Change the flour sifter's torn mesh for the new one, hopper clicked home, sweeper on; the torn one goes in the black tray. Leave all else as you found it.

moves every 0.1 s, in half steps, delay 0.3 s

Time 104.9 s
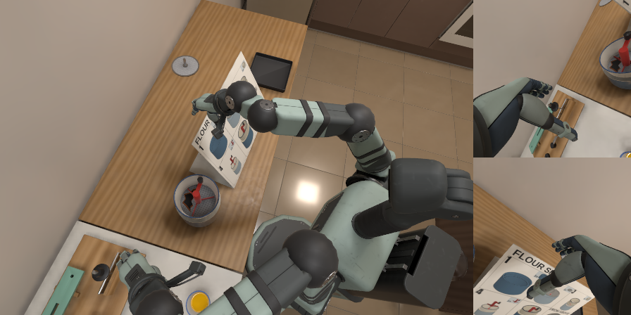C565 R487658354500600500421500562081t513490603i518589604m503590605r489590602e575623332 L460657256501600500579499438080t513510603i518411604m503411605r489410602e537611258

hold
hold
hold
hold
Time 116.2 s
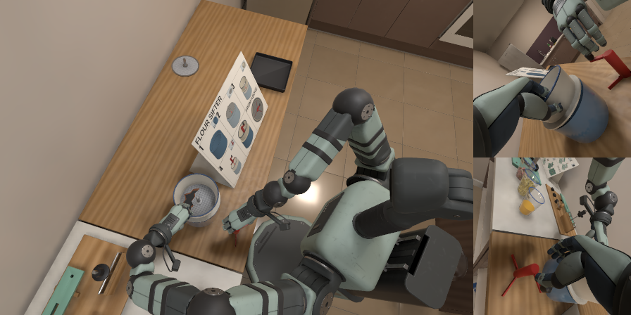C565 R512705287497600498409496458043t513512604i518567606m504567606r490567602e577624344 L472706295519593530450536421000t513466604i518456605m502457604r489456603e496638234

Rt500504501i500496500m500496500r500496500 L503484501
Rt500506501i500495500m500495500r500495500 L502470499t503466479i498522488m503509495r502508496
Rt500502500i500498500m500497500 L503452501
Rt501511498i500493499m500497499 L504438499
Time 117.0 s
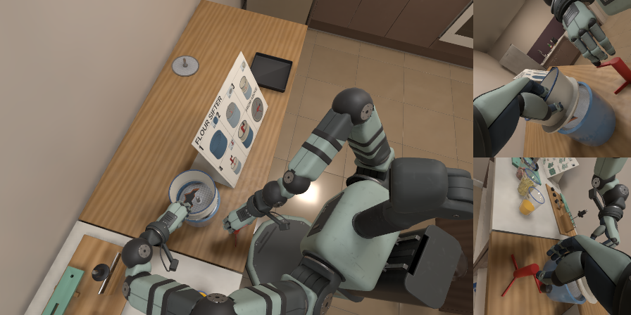C565 R511705287497600498409496458033t513517605i518562606m504563605r490562602e577624344 L472697294519594530450535421000t515465604i518455606m507458604r490459601e498635231

L486482405501480502500
R501498502 L485492396500480500500
R489494512500502500500 L485500396500480500500
R472488526500504500500 L486506405500480500500
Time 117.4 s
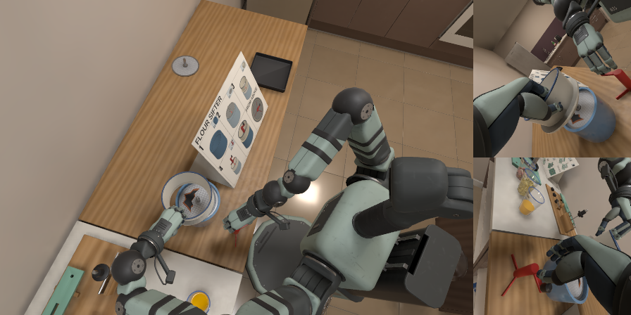C565 R511705287497600498409496458031t513518605i518561606m504561605r490562602e577624344 L470686285517593531456536418000t514465604i518455606m504458603r489459601e503632222

R451480546500506500500 L490514429500484500500
R436476556500510500500 L495516457500492500500
R425474561500512500500e480520509 L499510481500496500500t500467480i498524487m500508496r501504498
R419478558501514502500 L502502496
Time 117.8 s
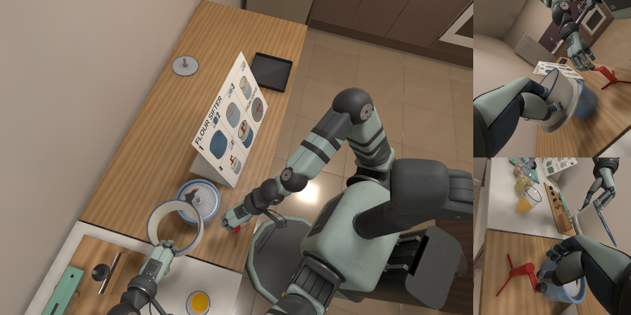C565 R508704290497600498409497460031t513517605i518561606m504561605r490562602e577624345 L466686263511593534469536412000t514465604i517455606m504458603r489459601e509633209

R420486553501514502500
R427492545500512500500
R444502531498508501500
R466512518499506503500
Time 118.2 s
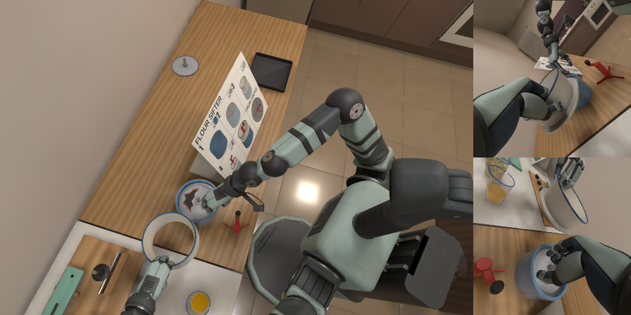C565 R492700302497600499405497468031t513517605i518561606m504561605r490562602e573628347 L464688257510593535473536411000t514465604i517455606m502458603r490458601e510634207

R485510510
hold
Lt499467480i498524486
hold
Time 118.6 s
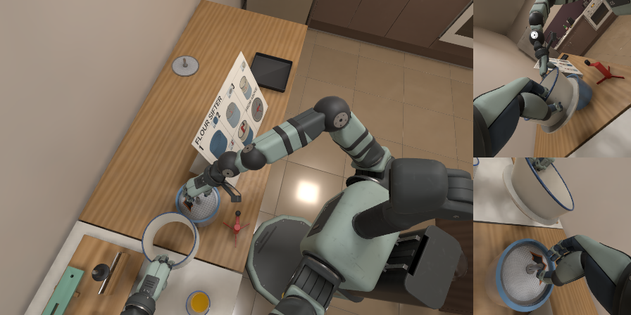C565 R479700310497600499403497474031t513517605i518561606m504561605r490562602e567633344 L464688257510593534473536411000t514465604i517455606m502458603r490458601e510634207

hold
R504512499t500503500i500497500m500498500r500498500
R506526498t500506500i500494500m500495500r500494500
R506536498m500495500 Lt499467480m503508495
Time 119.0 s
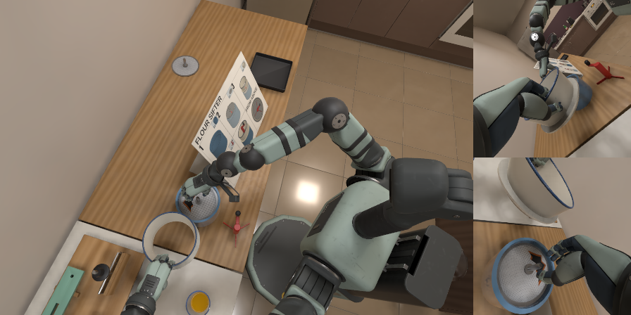C565 R478701310496600499403496475031t513517605i518561606m504561605r490562602e567633344 L465688257510593534473536411000t514465604i517455606m502458603r490458601e510634207

R504538499t500505500i500494500m500495500r500494500
R503532501t500505500i500494500m500494500r500494500
R503522501t500504500i500494500m500494500r500494500 Lt498467480m498506497
Rt500505500i500494500m500494500r500494500
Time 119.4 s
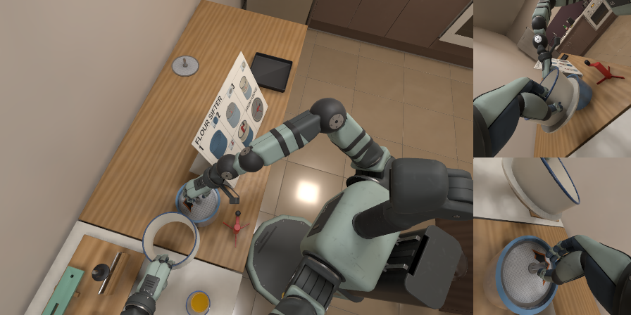C565 R479706310496600499403496475022t513522605i518556606m504557606r490557602e566635345 L465688257510593534473536411000t514466604i517455605m503458604r490458601e510634207

R504500499500500500500t500505500i500494500m500494500r500494500
R504498499t500505500i500493500m500499500r500494500 Lm499507496
Rt500505500i500498499m500500499r500494500
Rt500506500r500495499
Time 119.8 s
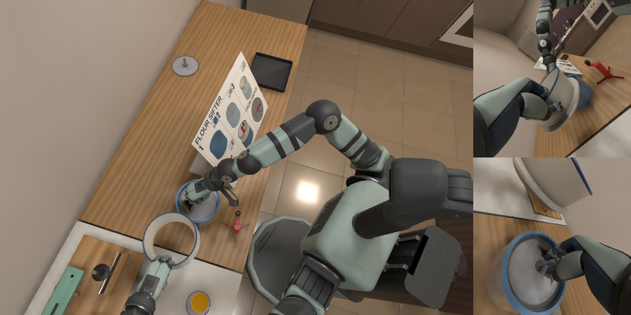C565 R478711310496600499403496475011t513527605i518550606m504551606r490551603e564637345 L464688257510593534473536411000t513466604i518455605m505457604r490458602e510634207

Rt500504498i499494498m500495498r500494499 Lm500508495
Rt500507497i499491498m500493498
Rt500508496i499490497
Ri499492497 Lm503509495
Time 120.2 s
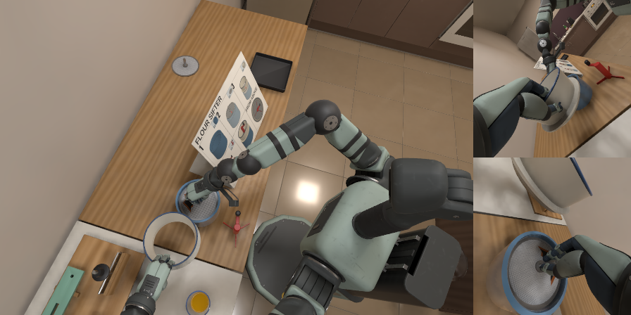C565 R479711310497600499403496474005t513531605i518547606m504551606r490543602e564637345 L464688257510593534473536411000t513466604i518455605m503457604r490458602e510634207

Ri499495498
Ri500497499
Rt501509497i500496499
R504494502
R504478502t501508497
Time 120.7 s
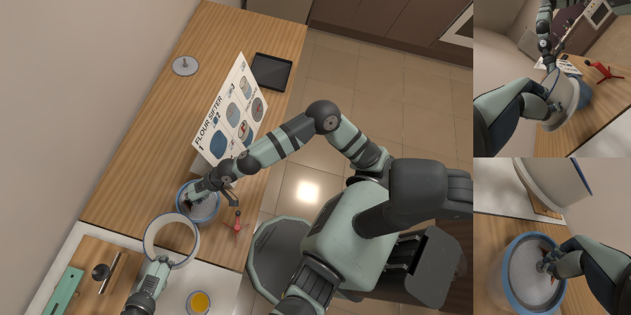C565 R478711310497600499403496474002t513532604i518543605m503549606r490539602e564637345 L464688257510593534473536411000t513466604i517455605m502458604r490458602e510634207

R504458499
R514454495
R528460491
R555468484500502500500 Lt498467480m503509494
R581472480500506500500e543464514
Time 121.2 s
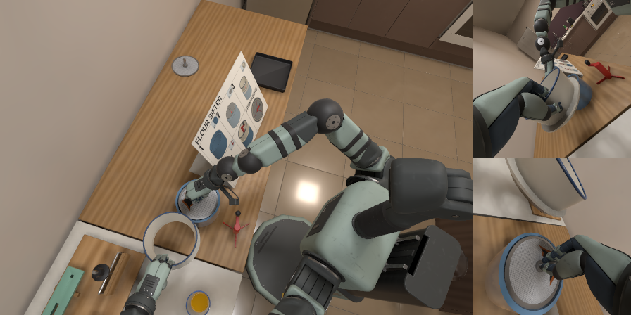C565 R479707310497600499403496475002t513532604i518543606m503549606r490539602e566635345 L464688258510593534473536411000t513466604i517455605m502458604r490458602e510634207

R595470483500508500500
R599468492500510500500
R597466511502512499500t500510497i499495498m501494497
R593464529502514499500t501511496m501493497
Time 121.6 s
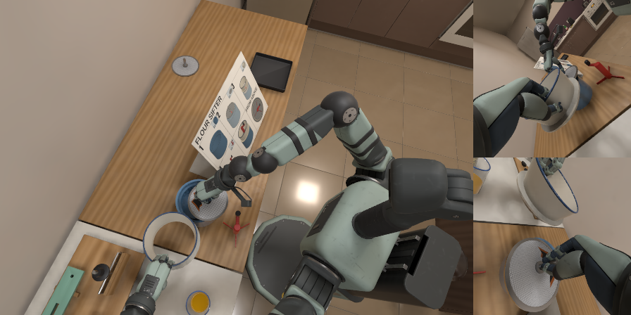C565 R489700307496600499403496477002t513532604i518543606m503549606r490539602e573628346 L464688257510593534473536411000t513466604i517456605m502458603r490458602e510634207

R585462546500516500500t501512496i499494498
R581462561499518498500i499495498 Lt497467480m503510494
R573466574499520498500
R567468583500520500500e579502548
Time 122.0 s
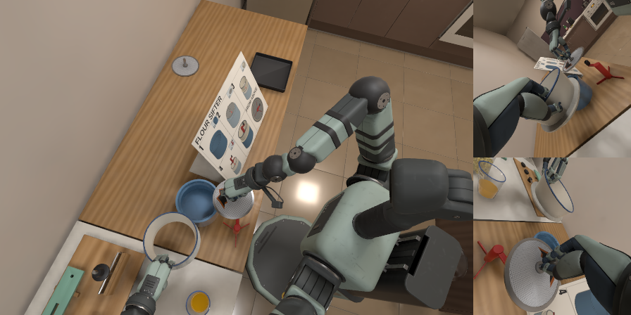C565 R510692308496600500401496485002t513532604i518543605m503549606r490539602e589619351 L465688257510593534473536411000t513466604i517456605m502458603r490458602e510634207

R560470590502520499500e568518560
R555474594502522499500e562528559
R548478598500522500500e556536556
R545480600500520500500e556536549
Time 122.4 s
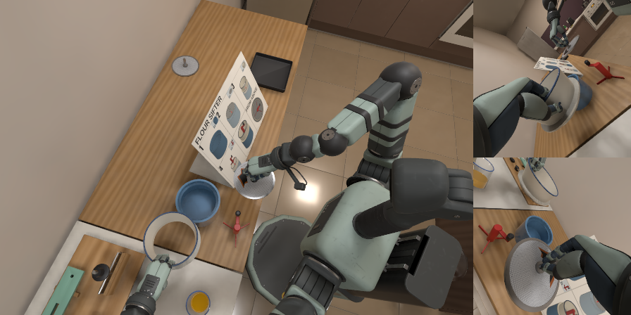C565 R525685323496600500400496500001t513532604i517543605m504549606r490539602e608617360 L465688257510593534473536411000t512466604i517456605m502458604r490458602e510634207

R542484600502520499500e554534540
R542486600502520499500e544540540
R539490602500520500500e540542538
R538494605500522500500e542536529
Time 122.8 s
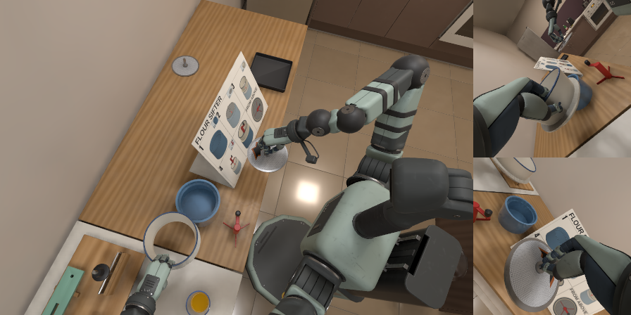C565 R536680344496600500401496515001t513532604i517543605m504549606r490539602e622624373 L465688258510593534473536411000t512466604i517456605m502458604r490458602e510635207

R537496606500522500500e539534522
R535498604502520499500
R535502604502520499500
R534504603500520500500
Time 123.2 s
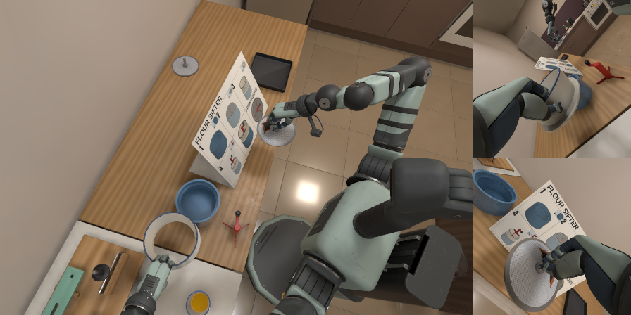C565 R544679367496600501405496531001t513532604i517543605m504549606r490539602e632633381 L465688257510593534473536411000t512466604i517456605m502458604r490458602e510634207

R533508604501522502500
R533510604501522502500
R531514602502520499500
R529518602502520499500
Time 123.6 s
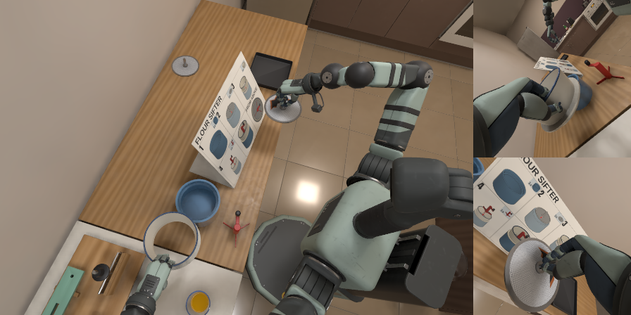C565 R551679390497600501411497545001t513532604i517543605m504549606r490539602e639640384 L465688257510593534473536411000t512466604i517456605m502458604r490458602e510635206

R527522603500520500500 Lt496468481i498524486
R524526602501520502500
R523530601501520502500
R520534600501520502500
